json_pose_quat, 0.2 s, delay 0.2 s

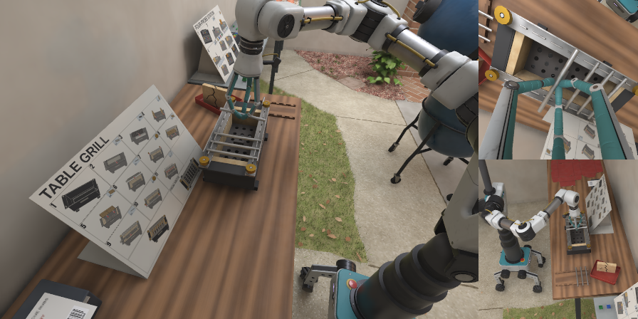R 644 -173 1027, 8 0 -100, -8 100 0, 5, tips 0 -14 199, 4 4 200, -5 4 199. Base. Camera 447 443 1462, 22 -68 -70, -94 -34 3
{"arm": {"position": [0.644, -0.173, 1.027], "rotation": [0.038, -0.042, 0.998, 0.000], "gripper": 0.005, "thumb": [0.000, -0.014, 0.199], "index": [0.004, 0.004, 0.200], "middle": [-0.005, 0.004, 0.199]}, "base": [0.000, 0.000, 0.000]}

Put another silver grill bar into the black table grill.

{"arm": {"position": [0.645, -0.147, 1.013], "rotation": [0.041, -0.068, 0.997, 0.004], "gripper": 0.000, "thumb": [0.000, -0.008, 0.198], "index": [-0.002, -0.001, 0.197], "middle": [0.000, 0.000, 0.197]}}
